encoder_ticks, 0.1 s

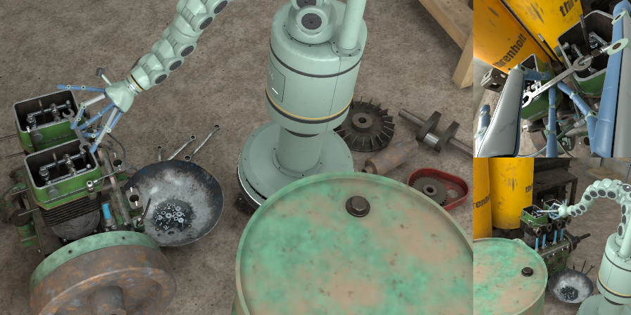R joints 33 23 -28 22 7 -14 -161, 768 -9 740, 88 10 -47, -47 -5 -88, 25, tips 0 -18 192, 138 -45 166, 11 15 191, -11 15 191, -138 -45 165. Torso joints 28. Camera 847 1316 2221, -25 -56 -79, -93 37 3
2420,2305,1724,2294,2122,1887,218,25,0,-18,192,138,-45,166,11,15,191,-11,15,191,-138,-45,165,28

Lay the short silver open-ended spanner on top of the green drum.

2421,2305,1724,2294,2121,1887,218,18,0,-14,192,138,-45,166,8,12,191,-9,12,191,-139,-45,166,28
